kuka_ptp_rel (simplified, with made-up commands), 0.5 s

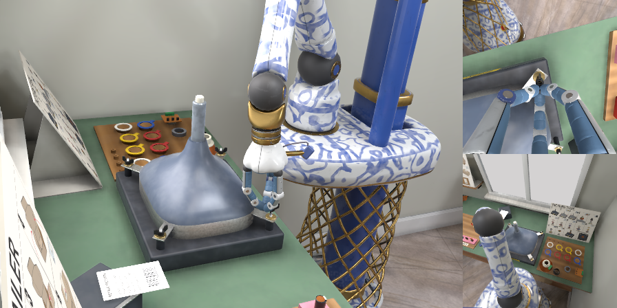R joints -26 28 21 115 -7 38 4, 342 305 101, -6 8 -100, 70 72 2, 0, tips 0 -8 146, 7 4 147, -5 3 145. Torso joints 495. Base. Camera 819 1152 711, -37 -81 -46, -92 38 8

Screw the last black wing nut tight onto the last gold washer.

PTP_REL {A1 -0.22, A2 0.54, A3 -0.17, A4 -0.13, A5 -0.21, A6 -0.41, A7 0.16}
SET_thumb({thumb_x 1.0, thumb_y -2.0, thumb_z 1.2})
SET_index({index_x 3.2, index_y 1.7, index_z 2.0})
SET_middle({middle_x -5.5, middle_y 2.8, middle_z 2.6})
